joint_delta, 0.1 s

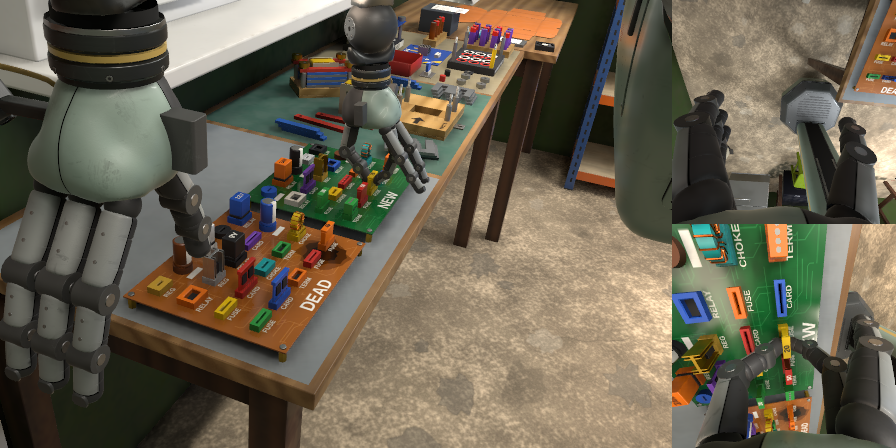R joints 103 61 -127 111 -68 3 -41, 420 -353 30, -12 2 -99, -99 2 12, 0, tips 0 -8 143, 23 82 144, 0 10 146, -23 87 141. L joints 134 55 -126 133 -75 19 -107, 399 269 216, 0 0 -100, 0 -100 0, 126, tips 0 76 145, 23 -74 147, 0 -74 147, -23 -74 147. Torso joints 663. Base. Camera 179 535 471, 27 -82 -51, -93 -36 8

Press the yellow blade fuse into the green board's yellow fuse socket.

R498499500499501500499499t500499500i500500500m500500499r500502499 L499500500499501499500500 B500500500
